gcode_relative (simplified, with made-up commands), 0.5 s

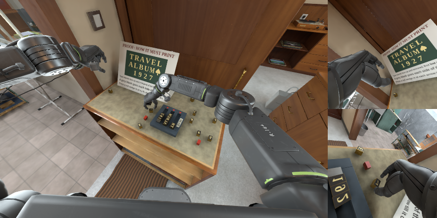R 549 101 51, 0 0 -100, -11 99 0, 19, tips 13 17 104, 13 61 106, 5 36 62, -8 34 55, -18 33 50. L 541 268 315, 47 -1 -88, -88 0 -47, 20, tips 12 -17 105, 12 -61 106, 5 -37 62, -8 -34 55, -18 -33 50. Base. Camera 131 5 539, 64 3 -76, 5 -100 0

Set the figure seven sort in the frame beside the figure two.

T1 G91 G1 X0.1 Y0.3 Z-7.8 A0.0 B0.0 C0.0 S18.8
T1 M100 (thumb) -0.1 1.6 0.0
T1 M100 (index) 0.0 -1.0 0.0
T2 G91 G1 X0.0 Y0.0 Z0.0 A0.0 B0.0 C0.0 S19.1
